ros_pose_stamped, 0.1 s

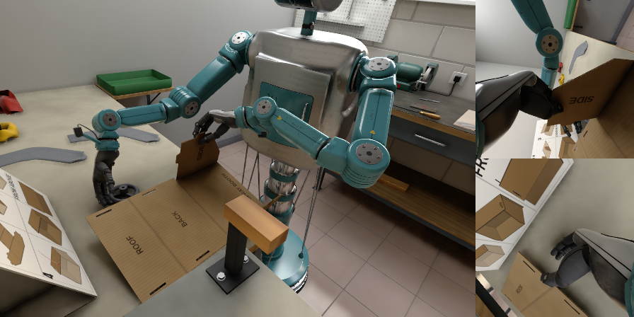R 661 -224 69, 32 89 -34, 17 -40 -90, 44, tips 15 17 124, 21 76 125, 4 76 125. L 405 -118 197, 61 -33 -72, 15 94 -30, 0, tips 15 -40 124, 19 -52 125, 5 -52 125. Base. Camera 942 394 588, -71 -48 -52, -61 79 9
right_pose: {position: {x: 0.6609, y: -0.2235, z: 0.0689}, orientation: {x: -0.817, y: 0.019, z: -0.184, w: 0.546}}
right_gripper: {position: 0.0437}
right_thumb: {thumb_x: 0.0153, thumb_y: 0.0173, thumb_z: 0.1242}
right_index: {index_x: 0.0208, index_y: 0.0763, index_z: 0.1252}
right_middle: {middle_x: 0.0042, middle_y: 0.0758, middle_z: 0.1251}
left_pose: {position: {x: 0.4048, y: -0.1182, z: 0.1968}, orientation: {x: 0.019, y: 0.928, z: -0.171, w: 0.331}}
left_gripper: {position: 0.0000}
left_thumb: {thumb_x: 0.0148, thumb_y: -0.0399, thumb_z: 0.1239}
left_index: {index_x: 0.0187, index_y: -0.0515, index_z: 0.1249}
left_middle: {middle_x: 0.0048, middle_y: -0.0521, middle_z: 0.1254}
base: {forward: 0.0000, left: 0.0000, turn_left: 0.000}

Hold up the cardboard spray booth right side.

right_pose: {position: {x: 0.6610, y: -0.2235, z: 0.0691}, orientation: {x: -0.817, y: 0.019, z: -0.184, w: 0.546}}
right_gripper: {position: 0.0442}
right_thumb: {thumb_x: 0.0154, thumb_y: 0.0169, thumb_z: 0.1242}
right_index: {index_x: 0.0207, index_y: 0.0765, index_z: 0.1253}
right_middle: {middle_x: 0.0042, middle_y: 0.0759, middle_z: 0.1251}
left_pose: {position: {x: 0.4048, y: -0.1182, z: 0.1968}, orientation: {x: 0.019, y: 0.928, z: -0.172, w: 0.331}}
left_gripper: {position: 0.0006}
left_thumb: {thumb_x: 0.0187, thumb_y: -0.0677, thumb_z: 0.1110}
left_index: {index_x: 0.0190, index_y: -0.0332, index_z: 0.1161}
left_middle: {middle_x: 0.0050, middle_y: -0.0413, middle_z: 0.1192}
